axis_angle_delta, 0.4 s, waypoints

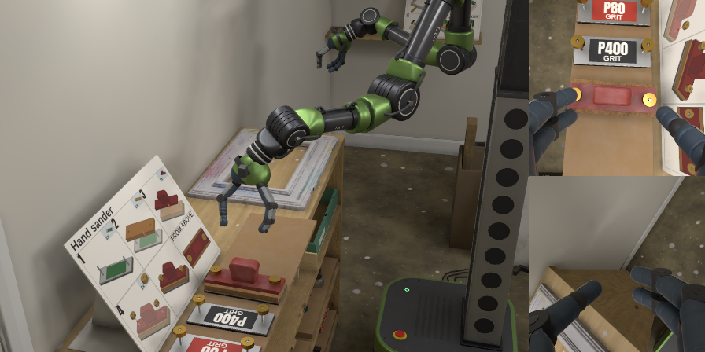R 523 -344 1063, 49 -13 -86, -73 -61 -32, 28, tips 0 -24 145, 12 22 146, -12 22 147. L 481 768 1038, 2 49 -87, 100 -4 0, 78, tips 0 48 145, 12 -46 146, -12 -47 146. Base. Camera 64 1942 1781, 27 -85 -45, -96 -28 -3

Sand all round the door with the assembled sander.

right position: 0.1 0.3 0.1; rotation: -0.98 0.15 -0.10 0.2; gripper: 2.9; thumb: 0.0 0.0 0.0; index: 0.0 0.0 0.0; middle: 0.0 -0.1 0.0
left position: 0.1 0.3 -0.3; rotation: -0.99 0.15 -0.02 0.2; gripper: 7.8; thumb: 0.0 0.0 0.0; index: 0.0 0.0 0.0; middle: 0.0 0.0 0.0
base: 0.0 0.1 0.0
